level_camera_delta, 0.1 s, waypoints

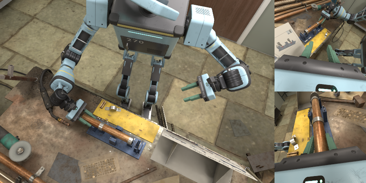R -163 1071 462, 77 52 -37, -43 0 -90, 37. L 286 830 506, -83 56 -6, -8 -1 100, 47. Base. Camera 1148, 7 85 52, 100 -8 0

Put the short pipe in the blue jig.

R504500498499500500463 L500500500501499500500
